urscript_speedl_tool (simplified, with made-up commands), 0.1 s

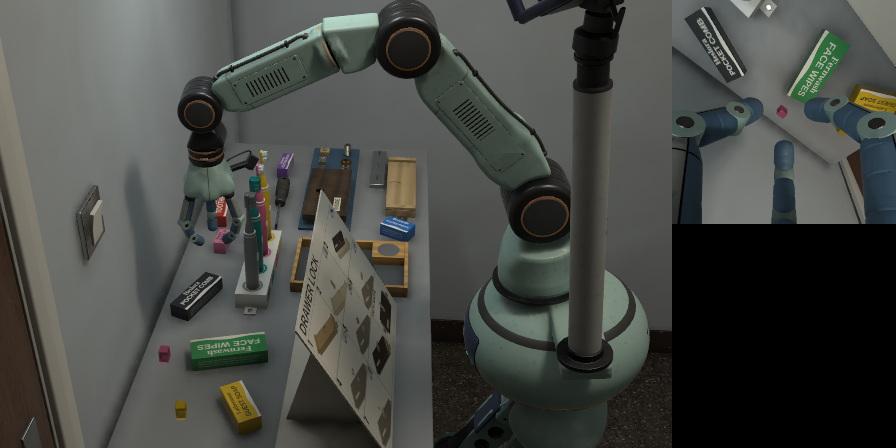R -218 860 1341, 0 100 1, 15 1 -99, 38, tips 0 -27 146, 23 14 147, -23 14 146. Base. Camera 1099, 0 53 85, 100 0 0

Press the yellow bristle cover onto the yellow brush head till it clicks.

speedl(in_tool([-0.068, 0.226, 0.161, -0.01, 0.02, 0.42]), a=5)
rq_move(186)
set_thumb([0.000, 0.000, 0.000])
set_index([0.000, 0.000, 0.000])
set_middle([0.000, 0.000, 0.000])
set_base([0.000, 0.000, 0.00])
